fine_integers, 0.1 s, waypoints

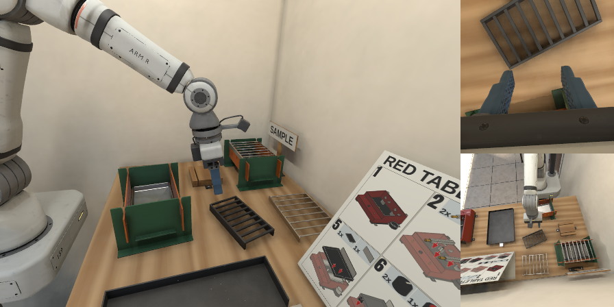R 574 -82 974, 17 -1 -99, -9 -100 0, 54. Camera 468 -569 1258, 25 89 -37, 97 -26 4
57393,-8210,97359,31230,-1403,2686,5448

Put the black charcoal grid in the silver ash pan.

62708,-9629,90859,31293,4259,2186,5448
